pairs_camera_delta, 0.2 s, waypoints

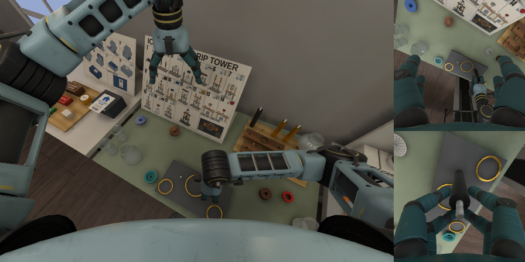R 45 205 558, 0 53 85, -9 84 -53, 24, tips 18 -19 131, 19 20 131, -19 8 127, -19 -7 127. L -60 -160 444, 0 53 85, 100 0 0, 112, tips 19 66 131, 19 -66 131, -19 -66 131, -19 66 131. Base. Head 0 58. Camera 1455, 0 -53 -85

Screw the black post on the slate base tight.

R: position x=+0 y=+0 z=+0 rotation rx=+0.0 ry=+0.1 rz=+0.1 grip=+18 thumb thumb_x=+1 thumb_y=-10 thumb_z=+0 index index_x=+0 index_y=+9 index_z=+0 middle middle_x=+0 middle_y=+15 middle_z=+3 ring ring_x=+0 ring_y=-17 ring_z=+3 | L: position x=+0 y=+0 z=+0 | base forward=+0 left=+0 turn_left=+0.0 | head pan=-0.1 tilt=-0.1
